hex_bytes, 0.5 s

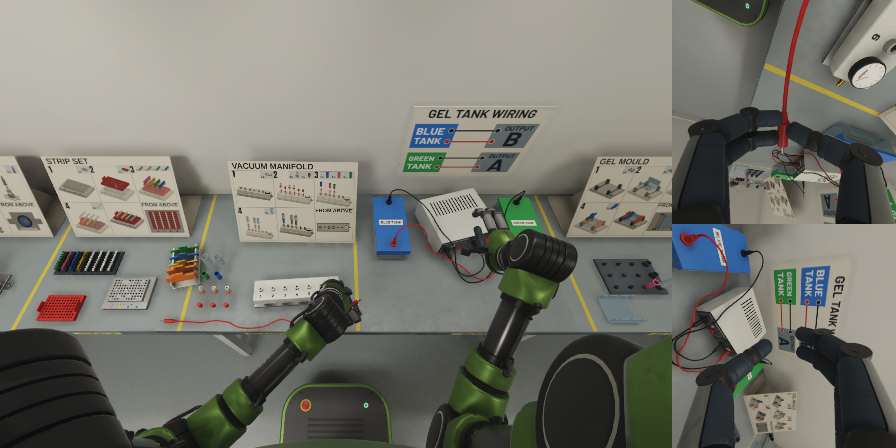R 348 618 398, 1 44 90, -6 -89 44, 25, tips 0 -22 145, 12 21 146, -12 21 146. L 44 842 268, 39 91 12, -33 2 95, 4, tips 0 11 128, 12 -10 130, -12 -11 130. Base. Head 0 57. Camera 1828, 0 84 54, 100 0 0

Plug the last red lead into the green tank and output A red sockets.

800800800800800800CB880080080080080080080080080057C77A657A1A59A5E7FFF800800800800800800800800800800800800800800
